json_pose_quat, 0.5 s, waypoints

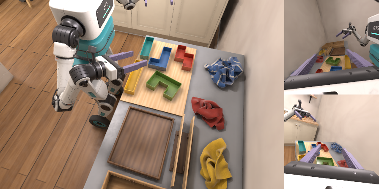R 378 -247 316, 64 73 -24, 76 -59 27, 92. L 383 174 315, 25 -96 -10, -97 -24 -7, 128. Base. Camera 539 -786 935, -13 50 -85, 97 25 0
{"right": {"position": [0.378, -0.247, 0.316], "rotation": [0.174, -0.666, -0.420, -0.592], "gripper": 0.092}, "left": {"position": [0.383, 0.174, 0.315], "rotation": [0.391, 0.571, -0.475, 0.543], "gripper": 0.128}, "base": [0.000, 0.000, 0.000]}

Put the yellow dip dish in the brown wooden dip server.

{"right": {"position": [0.384, -0.171, 0.269], "rotation": [0.217, -0.675, -0.539, -0.455], "gripper": 0.039}, "left": {"position": [0.370, 0.192, 0.334], "rotation": [0.393, 0.570, -0.475, 0.544]}}
